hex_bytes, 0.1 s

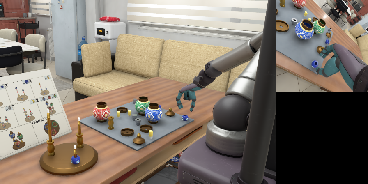R 245 489 1262, 0 100 0, -76 0 65, 42, tips 14 18 125, 24 76 126, 6 75 126, -10 40 66, -22 39 59. Base. Camera 566, 1 31 95, 100 -2 0

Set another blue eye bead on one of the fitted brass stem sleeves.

7FE80A8168008008008F1800800800800800800800800800800800800800800800800800800
